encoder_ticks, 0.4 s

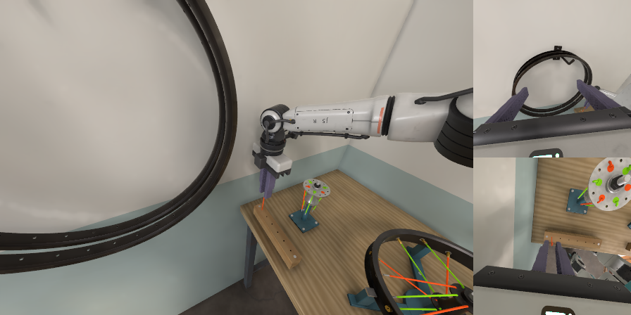R joints 109 12 -118 71 -64 75 113, 540 -75 991, 0 0 -100, -89 -46 0, 18. L joints 52 143 52 85 -46 113 -126, 74 289 1564, 93 14 -34, 23 -94 26, 128. Torso joints 405. Base. Head 3 34. Camera 158 4 1392, 82 4 -57, 5 -100 0
3289,2188,704,2861,1322,2900,3336,18,2635,3677,2634,3019,1527,3331,612,128,405,0,0,2048,2080,2440

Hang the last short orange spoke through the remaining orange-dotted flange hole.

3286,2188,703,2861,1320,2897,3337,0,2635,3677,2634,3020,1527,3331,613,128,405,0,0,2048,2081,2439
